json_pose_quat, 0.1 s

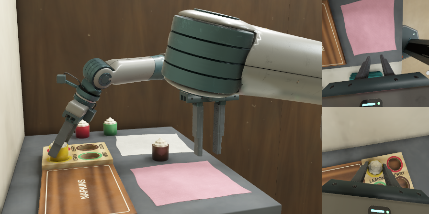R 878 20 59, 49 6 -87, 13 -99 0, 54. L 436 136 123, 0 0 -100, -87 -49 1, 37. Base. Camera 409 924 368, 17 -97 -18, -98 -18 1
{"right": {"position": [0.878, 0.020, 0.059], "rotation": [0.015, -0.964, -0.062, -0.257], "gripper": 0.054}, "left": {"position": [0.436, 0.136, 0.123], "rotation": [0.003, 0.862, -0.507, 0.000], "gripper": 0.037}, "base": [0.000, 0.000, 0.000]}

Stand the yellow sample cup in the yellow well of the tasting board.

{"right": {"position": [0.877, 0.020, 0.053], "gripper": 0.047}}
